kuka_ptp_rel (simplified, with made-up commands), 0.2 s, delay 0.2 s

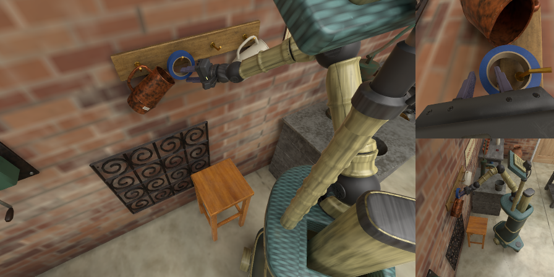R joints -33 35 38 97 -43 -21 91, 338 642 1272, 7 97 -23, -23 24 94, 42. Torso joints 754. Camera -334 294 1706, 62 25 -75, 32 -94 -5

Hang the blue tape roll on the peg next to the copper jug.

PTP_REL {A1 1.42, A2 -2.31, A3 0.30, A4 3.49, A5 0.72, A6 -1.54, A7 -0.08}
